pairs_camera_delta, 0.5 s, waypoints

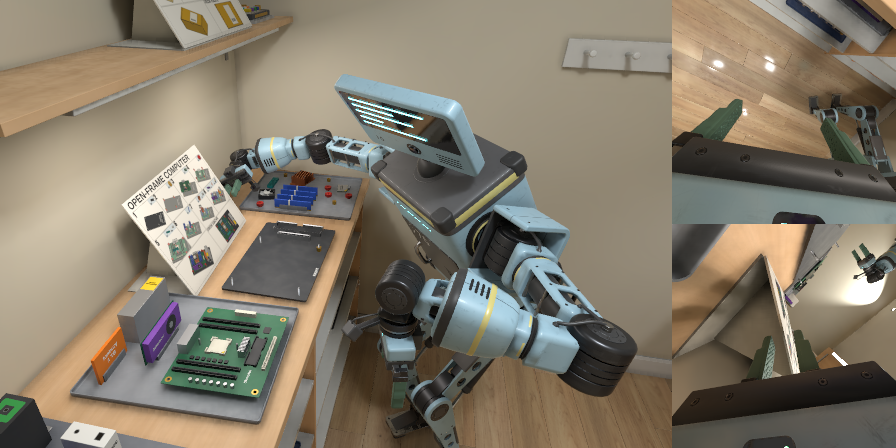R -354 -96 1556, -4 64 -77, 87 -36 -35, 28. L 105 284 878, -1 87 50, -5 -50 87, 110. Base. Camera 786, 2 -87 -50

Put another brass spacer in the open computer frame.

R: position x=+0 y=+12 z=-15 | L: position x=+0 y=+0 z=+0 | base forward=+0 left=+0 turn_left=+0.0
